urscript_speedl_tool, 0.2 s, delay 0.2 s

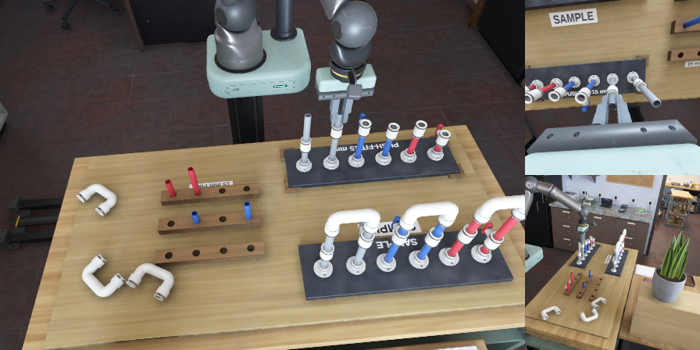R 148 610 617, 0 100 0, -100 0 -8, 13. Base. Camera 803, -3 80 60, 100 4 0

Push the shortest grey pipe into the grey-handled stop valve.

speedl(in_tool([-0.002, -0.004, 0.000, -0.01, -0.02, 0.00]), a=5)
rq_move(196)
set_base([0.000, 0.000, 0.00])
